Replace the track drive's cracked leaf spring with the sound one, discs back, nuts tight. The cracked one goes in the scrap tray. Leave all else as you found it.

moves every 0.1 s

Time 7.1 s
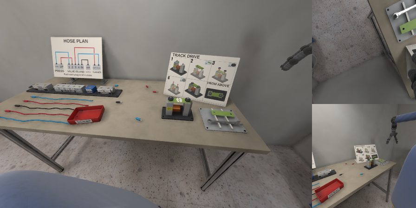C538 R647533341499600500419500559152t500408677i515590678m485590678e635450232 E536538

R498499500
B499501504
B497503516
R498498500 B494507531
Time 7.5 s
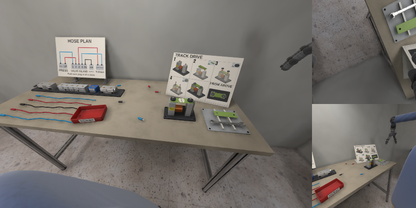C538 R647534341499600500419499559152t500408677i515590678m485590678e635450230 E536538

B492510545
B489512557
B487514567
B486515572
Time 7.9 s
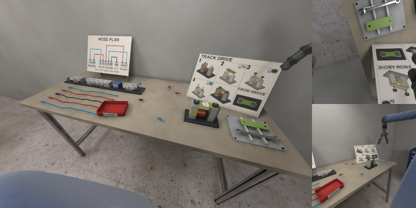C538 R647533341499600499419500559152t500408677i515590678m485590678e636450228 E536538

B486516573
B487515571
B488514566
B490512556
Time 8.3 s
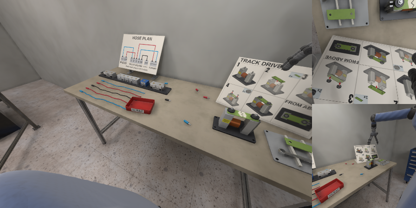C538 R648533341499600499419500559152t500408677i515590678m485590678e636450228 E536538

B492510543
B495506528
B497503513
hold
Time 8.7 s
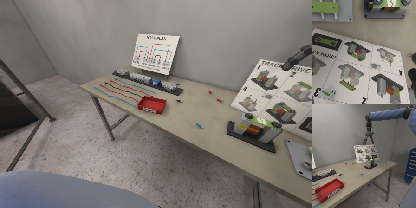C538 R648533341499600499419500559152t500408677i515590678m485590678e636450231 E536538

hold
hold
hold
B500500500 E492500
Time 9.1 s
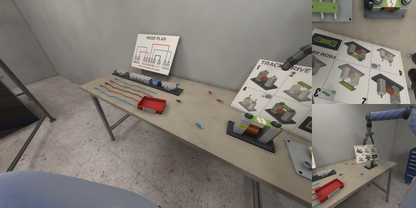C538 R647533341499600499419500559152t500408677i515590678m485590678e635450232 E536538

E470501
E437502
E403503
E378504
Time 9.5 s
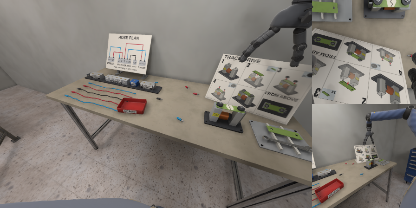C539 R612533377499600499406500535152t500408677i515590678m485590678e629450268 E521539

E367505
E372505
E393504
E426502
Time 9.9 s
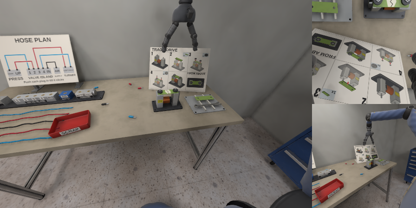C540 R524533413500600499401500484152t500408677i515590678m485590678e593449327 E491540

hold
hold
hold
hold
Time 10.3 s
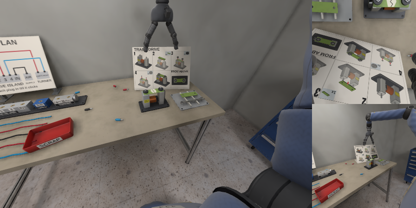C540 R506533415500600499403500475152t500408677i515590678m485590678e583449336 E486540

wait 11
R499499498t500501500i500499500m500499500
R497502493500502500500t500509500i500491500m500491500e500498497
R493506487500504500500t500512500i500488500m500488500e499494493
R491507484500506500500t500511499i500489499m500489499e499492491
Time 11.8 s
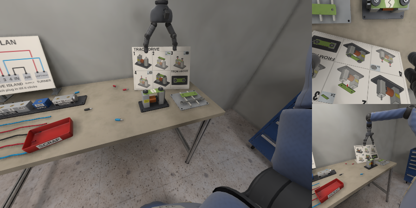C540 R505534413500600499402500478142t500417677i515581679m485581679e583448334 E486540

R491508484500506500500t500508499i500490499m500490499e500493492
R491508484501507500500t500506500i500489500m500489500e504498497
R491509484501508500500t500506500i500488500m500488500e507504502
R492509484500508501500t500507500i500488500m500488500e508507505
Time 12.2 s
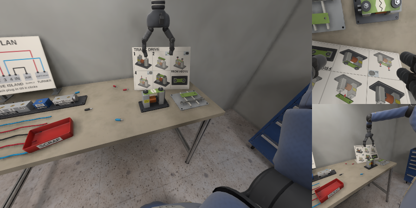C540 R502538407501600500401501488118t500426677i515567678m485567678e584446331 E486540

R492509485500509501500t500507500i500488500m500488500
R491508484500509500500t500508500i500488500m500488500
R491508484500510500500t500508500i500488500m500488500
R490508484500510500500t500509500i500488496m500488496
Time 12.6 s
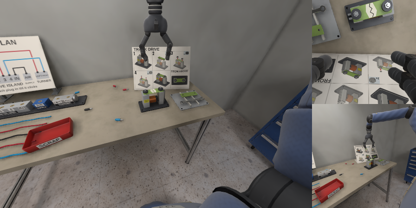C540 R498542400500600500400500502094t500436677i515552678m485552678e586448333 E486540

R491508484500510501500t500509500i500488491m500488491
R491508484500510501500t500510500i500487484m500487484
R492508484499511500500t500510500i500488487m500488487
R491508484499511500500t500511494i500489492m500489492e501504505
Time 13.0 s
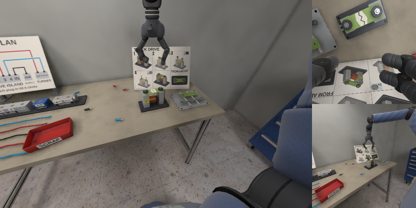C540 R495546394500600500402500517064t500448677i515534663m485534663e588451335 E486540

R491508484500510500500t500512488i500490497m500490497e500498499
R491508484500510500500t500512484i500494499m500494499e499495495
R491508484500510500500t500512488i500494500m500494500e500498498
R492509484500510501500t500509494i500495500m500495500e502504503
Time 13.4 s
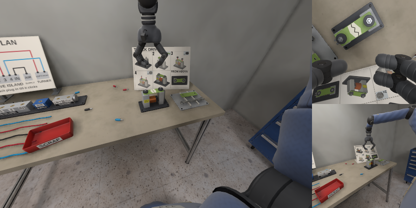C540 R491550388501600500405501532038t500465661i515525660m485525660e587449334 E486540

R492509485500510501500t500507498
R492509485500510500500t500505500
R492510486500509500500t500505500
R492512487500508500500t500503499i500499499m500499499
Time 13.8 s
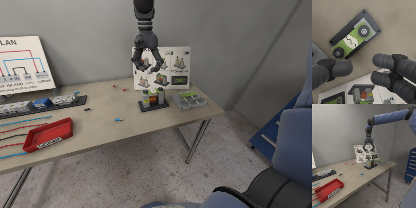C540 R488555382501600500411500545026t500473659i515522660m485522660e588451336 E486540

R493513488500508501500t500506497i500496498m500496498
R495515490500507501500t500501500i500499500m500499500
R496516492500507500500t500504499i500497499m500497499
R497516494500506500500t500501502i500502501m500502501e499508509
